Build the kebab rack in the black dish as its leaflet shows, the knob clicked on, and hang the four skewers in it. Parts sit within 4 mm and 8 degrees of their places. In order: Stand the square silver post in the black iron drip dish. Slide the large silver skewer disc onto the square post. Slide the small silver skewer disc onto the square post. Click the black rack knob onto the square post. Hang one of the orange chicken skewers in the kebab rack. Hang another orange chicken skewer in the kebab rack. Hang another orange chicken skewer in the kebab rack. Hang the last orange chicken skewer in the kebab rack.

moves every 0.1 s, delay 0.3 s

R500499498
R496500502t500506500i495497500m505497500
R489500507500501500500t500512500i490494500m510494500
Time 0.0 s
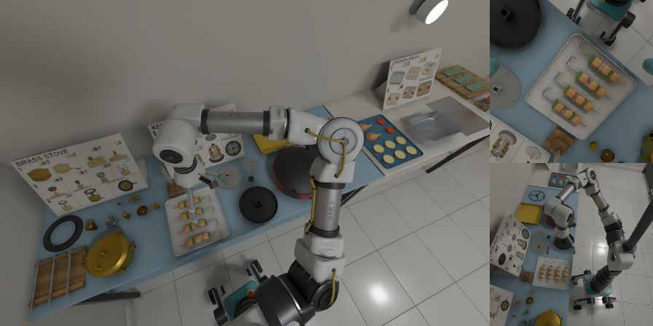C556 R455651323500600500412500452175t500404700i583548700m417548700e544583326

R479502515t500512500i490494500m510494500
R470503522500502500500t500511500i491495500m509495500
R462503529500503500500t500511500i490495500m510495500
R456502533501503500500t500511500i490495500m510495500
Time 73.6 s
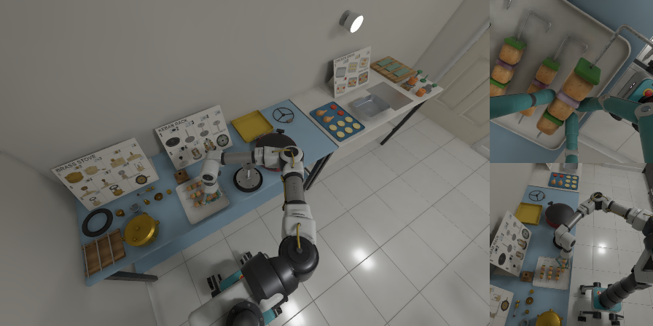C556 R447753364493600496550500413019t500473699i507507697m490506697e538663367

R513486534513500480500
R513487535513499480500
R513489535513499480500
R513490535512499479500
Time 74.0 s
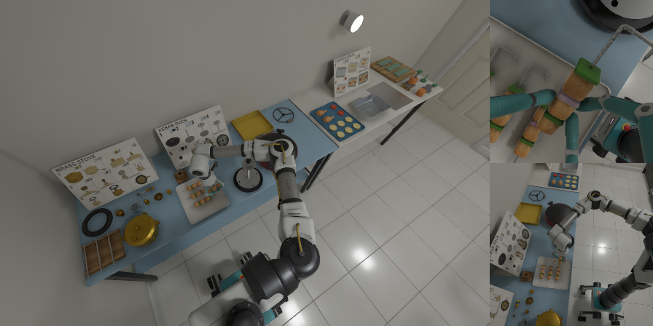C556 R453748375515599508550499414019t500474699i507507697m490507697e529656368

R514491535513500480500
R514492535513500480500
R515494535513499480500
R516495536513499480500
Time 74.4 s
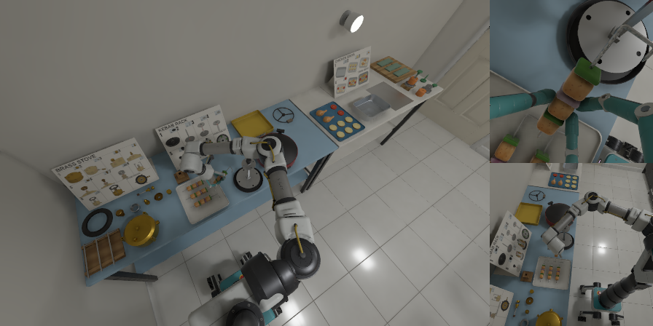C556 R460744389538590522551499414019t500474699i507507697m490507697e517652367

R517496536513499480500
R519497535513499480500
R520498535513499480500
R522500534513499480500
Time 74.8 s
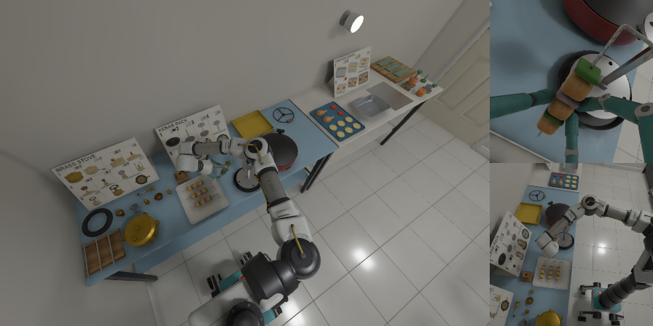C556 R469741404561571535551499414019t500474699i507507697m490506697e503652365

R525502529512499482500
R527504521510499484500
R526506507507499489500
R524508494504499494500
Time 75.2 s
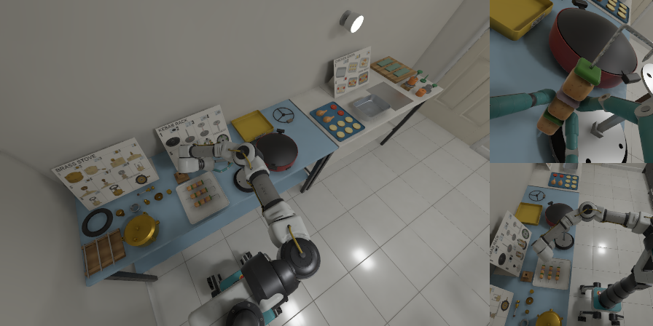C556 R478739417576548544551499414019t500474699i507507697m490506697e494657361

R520508486
R517508485
R511505489
hold
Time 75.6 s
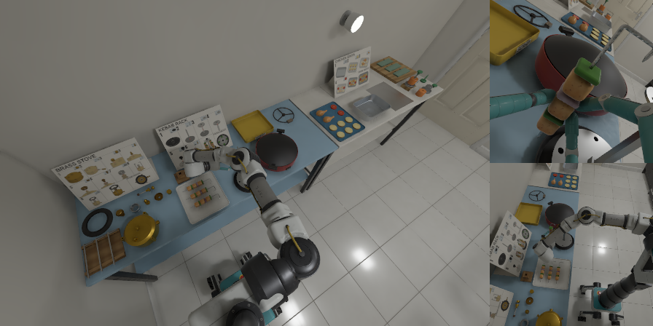C556 R487741420580535548552499414019t500474699i507507697m490506697e496660362

hold
hold
hold
R501499495
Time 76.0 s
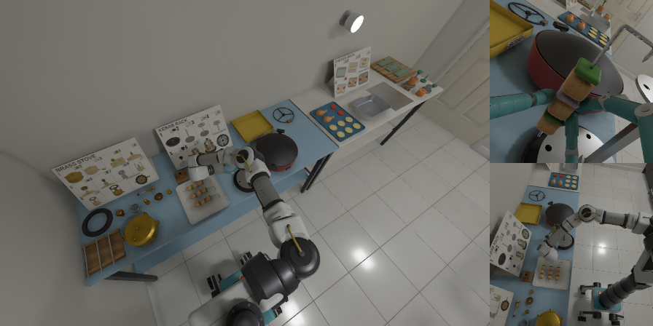C556 R490743417580535548552499415019t500474699i507507697m490506697e498660363

R504500492
R506501489
R507501489499500500500
R506501490
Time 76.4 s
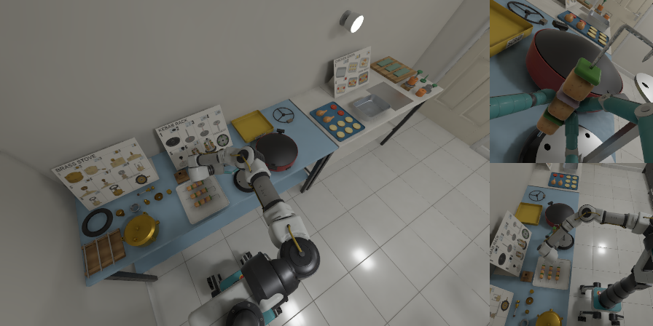C556 R491743416580535548552499415019t500474699i507507697m490506697e499660363

R505501492
R503501494
R501502496
R500503498
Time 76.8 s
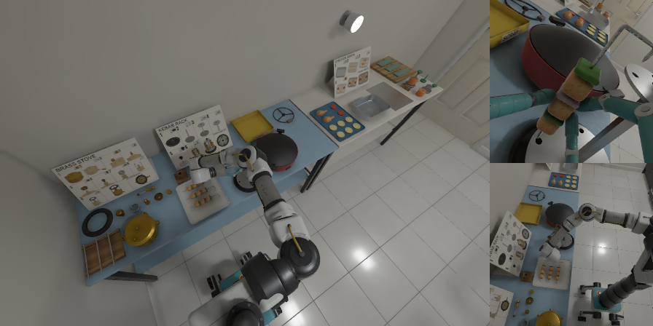C556 R493744413580535548552498415019t500474699i507507697m490506697e501660364

R500505499
R500507499
R500508498
R500508498499500499500
